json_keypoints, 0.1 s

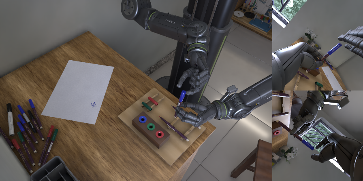R 375 223 224, 99 -3 -14, 2 100 -10, 11, tips 13 23 105, 13 56 106, 5 36 59, -8 34 52, -18 34 46. L 379 228 129, 37 -93 2, -93 -37 0, 5, tips 13 -31 104, 20 -48 105, 5 -48 105, -9 -36 47, -18 -35 42. Base. Camera 788 415 763, -44 -42 -79, -71 71 2
{"right": {"points": [256.5, 226.9, 240.3, 374.9, 207.5, 225.0, 375.6, 238.4, 222.1], "thumb": [13.2, 22.6, 104.8], "index": [12.5, 56.1, 105.7], "middle": [5.3, 36.5, 58.9], "ring": [-8.1, 34.4, 52.0], "little": [-18.0, 34.2, 46.2]}, "left": {"points": [334.9, 339.9, 127.4, 367.3, 223.7, 129.3, 390.4, 232.8, 129.4], "thumb": [12.9, -30.7, 104.3], "index": [20.1, -48.1, 104.9], "middle": [4.9, -48.2, 105.0], "ring": [-8.5, -36.4, 46.8], "little": [-18.4, -35.2, 42.5]}, "base": [0.0, 0.0, 0.000]}

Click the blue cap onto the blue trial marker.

{"right": {"points": [270.6, 186.1, 249.6, 388.8, 166.3, 232.4, 389.3, 197.4, 228.7], "thumb": [13.0, 21.8, 104.7], "index": [12.3, 57.1, 105.7], "middle": [5.3, 35.9, 60.7], "ring": [-8.1, 34.5, 53.8], "little": [-18.0, 34.2, 47.2]}, "left": {"points": [348.9, 305.2, 127.1, 383.5, 189.9, 128.8, 402.1, 197.3, 128.8], "thumb": [15.2, -46.2, 98.3], "index": [17.9, -39.7, 102.1], "middle": [4.5, -40.0, 101.0], "ring": [-8.6, -36.6, 46.7], "little": [-18.1, -35.2, 42.5]}, "base": [0.1, -0.1, 0.000]}
